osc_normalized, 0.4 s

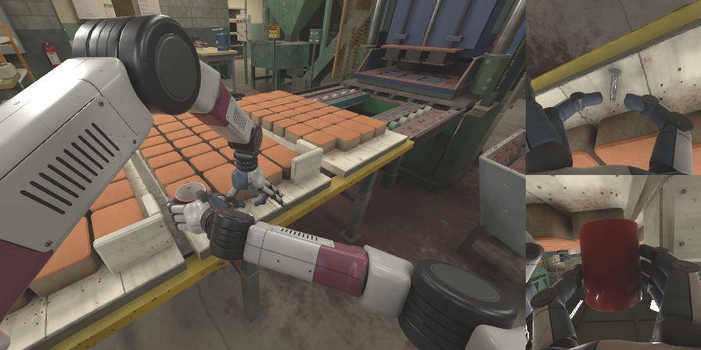R 574 347 894, 52 77 -37, -83 56 0, 71, tips 0 -47 145, 23 40 147, 0 42 147, -23 41 147. L 692 238 815, 0 -2 -100, -49 87 -2, 26, tips 0 23 129, 23 -102 129, 0 -21 131, -23 -103 129. Camera 226 30 1284, 78 28 -57, 33 -94 0

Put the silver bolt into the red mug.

[0.000, 0.000, 0.000, 0.000, 0.000, 0.000, 0.10, 0.000, 0.000, 0.000, 0.000, 0.000, 0.000, 0.000, 0.000, 0.000, 0.000, 0.000, 0.000, 0.007, -0.002, -0.029, 0.000, 0.000, 0.000, 0.58, 0.000, 0.000, 0.000, 0.000, 0.000, 0.000, 0.000, 0.000, 0.000, 0.000, 0.000, 0.000]
